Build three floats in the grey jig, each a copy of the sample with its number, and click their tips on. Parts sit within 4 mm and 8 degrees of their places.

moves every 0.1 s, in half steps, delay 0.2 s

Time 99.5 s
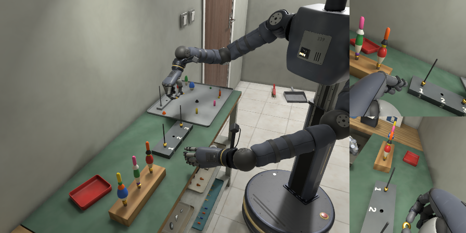C533 R497649517513597481427497432003t518533607i518558608m507544567r490541560l478540554e565626593 L519663442492554584600504507096t515512623i521394624m504394625r488393622l472396602e623621416

hold
R506504497
R509508492
R510508488
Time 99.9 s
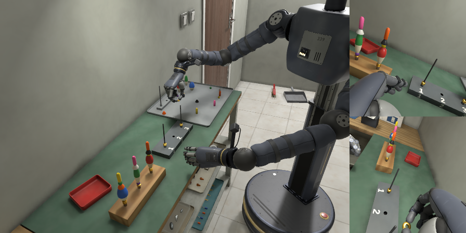C533 R498649515513597481427496432003t518533607i518558608m507544567r490541560l478540554e566626593 L519663442492554584600504507096t515512623i521394624m504394625r488393622l472396602e623621416

R510508488
R509508492
R503508495
R502510498
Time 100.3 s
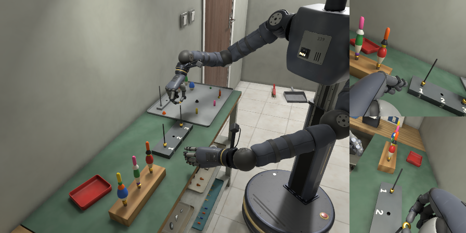C533 R500652513513597481427496432003t518533607i518558608m507544567r490541560l478540554e566628592 L519663442492554584600504507096t515512623i521394624m504394625r488393622l472396602e623621416

R500514500
R500514502
R500514502
R500520500
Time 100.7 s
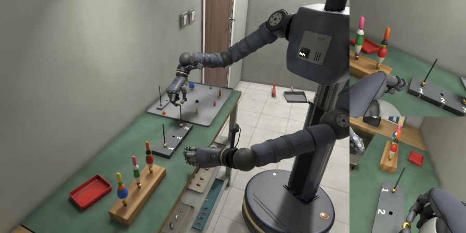C533 R500654513513597481427496432003t518533607i518558608m507544567r490541560l478540554e567628592 L519663442492554584600504507096t515512623i521394624m504394625r488393622l472396602e623621416

R500526500
R500538500
R500546500
R502554500
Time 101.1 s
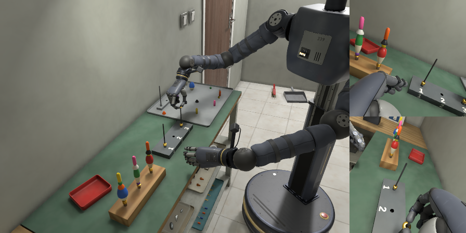C533 R500659513513597481427496432003t518533606i518558608m507544567r490541560l478540554e568630591 L519663442492554584600504507096t515512623i521394624m504394625r488393622l472396602e623621416

R502560500
R500562500
R500558500
R500544500
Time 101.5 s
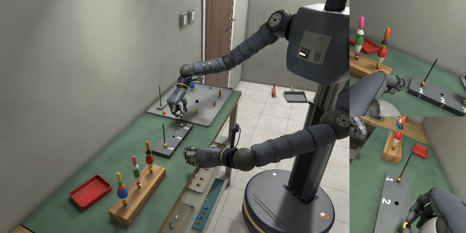C533 R500672513513597481427496432003t518533606i518558608m507544567r490541560l478540554e571634590 L519663442492554584600504507096t515512623i521394624m504394625r488393622l472396602e623621416

R500528500
R502512500
R502502500
hold
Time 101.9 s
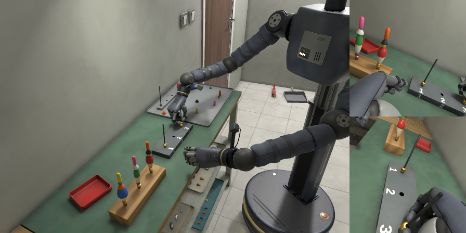C533 R500680513513597481427496432003t518533606i518558608m507544567r490541560l478540554e573636589 L519663442492554584600504507096t515512623i521394624m504394625r488393622l472396602e623621415

Rr500500499
Rt500502499i500497499
Rt500501500i500499500r500501500
Rt500499500i500501500r500500501
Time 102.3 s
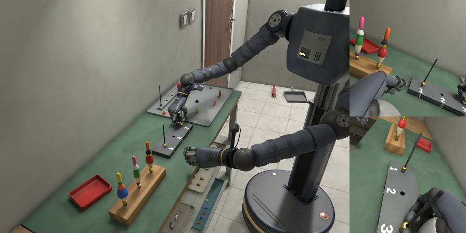C533 R500680513513597481427496432003t518533606i518558608m507544567r490541560l478540554e573636589 L519663442492554584600504507096t515512623i521394624m504394625r488393622l472396602e623621415

Rt500497501i500502500
Rt500496500i500504500
Rt500494500i499507500m500500501r500500501l500500501
R500500500t500497499m500500504r500500502l500500502
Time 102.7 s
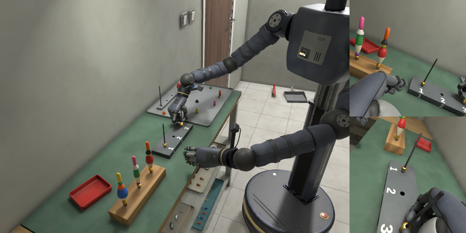C533 R500680513513597481427496432005t518531607i518559608m507544567r490541560l478540555e573636589 L519663442492554584600504507096t515512623i521394624m504394625r488393622l472396602e623621416

Rm500500505
R500496500m499500505r500500502l500500502
R496480503r500500502
R493460507r500500502l500500502
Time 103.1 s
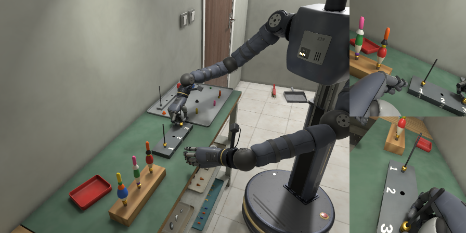C533 R500680513513597481427496432012t518527606i517566608m507544572r490541562l478540556e573636589 L519663442492554584600504507096t515512623i521394624m504394625r488393622l472396602e623621416

R494444511m500500501r500500502
R495436517
R499428527500500498500r500499501l501499501
R505424538r500499501
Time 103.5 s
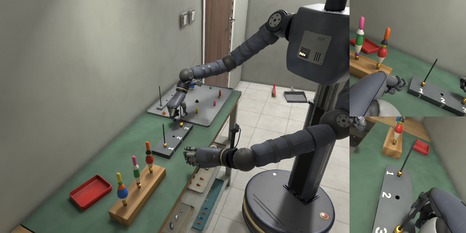C533 R499671514512597481427496432012t518527606i517566608m506543574r490541565l478540559e571632592 L519663442492554584600504507096t515512623i521394624m504394625r488393622l472396602e623621416

R512420547500500498500
R518416554497500496500
R518414556e502456555
R516418554
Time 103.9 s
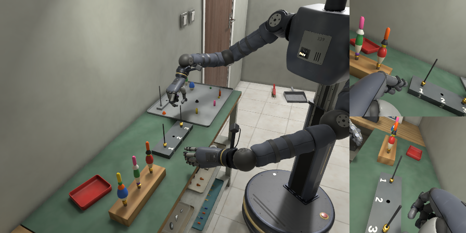C533 R500653523513597481426496432012t518527606i517566608m506543574r490540566l479539559e570625602 L519663442492554584600504507096t515512623i521394624m504394625r488393622l472396602e623621416

R512436543500500498500
R509458527
R504478513
hold
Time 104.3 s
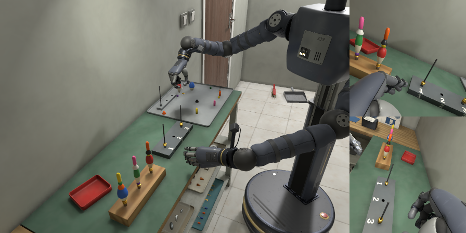C533 R504637534514597480426497433012t518527606i517566608m506543574r490540566l479539559e571618610 L519663442492554584600504507096t515512623i521394624m504394625r488393622l472396602e623621416

hold
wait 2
Rt500498504i499504505
Rt500488514i498516514
Rt500474518i497530516
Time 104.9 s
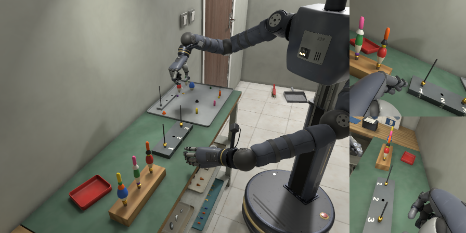C533 R504636535515597480426497432013t518527606i517566609m506543574r490540566l479539559e571617610 L519663442492554584600504507096t515512623i521394624m504394625r488393622l472396602e623621416

Rt500467512i499532508
Rt498474502
Rt497487498i501508498
hold
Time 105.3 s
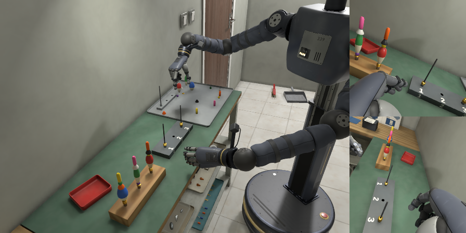C533 R504636535515597480426497432062t518496625i514602625m506544574r490540566l479539559e571617610 L519663442492554584600504507096t515512623i521394624m504394625r488393622l472396602e623621416

hold
R502506520498500498500t500505501i500496501
R506514544t500511501i500488501
R511522571498500498500t500514501i500488501
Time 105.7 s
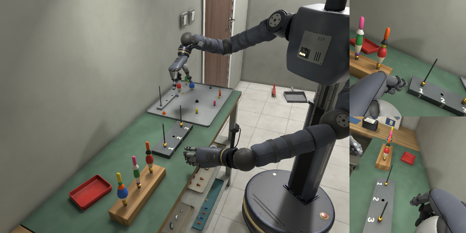C533 R504636535515597479426497432070t515489623i515604624m506544574r490540566l479539559e572617612 L519663442492554584600504507096t515512623i521394624m504394625r488393622l472396602e623621416

R512526591497500496500t500512500i500491499
R514530599t500511500i500491500
R513532597498498498500t500511500i500489500
R513530597497498496500t500502500i500498500
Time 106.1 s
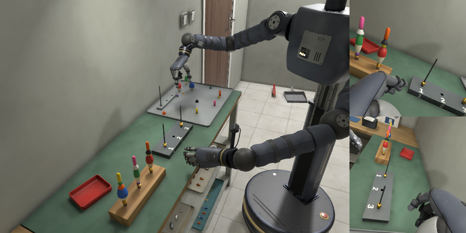C533 R506641552517596477426497433046t515505625i515589625m506544574r490540566l479539559e582613623 L519663442492554584600504507096t515512623i521394624m504394625r488393622l472396602e623621416

R512530599497500496500t500506500i500495500m500500498r500500498l500500498
R512532599499500496500t500503500i500496500m501500500r499500500l500500501
R514532599499500496500m500500501r500500501l500500501
R513532597497500496500t500500499m500500501r500500501
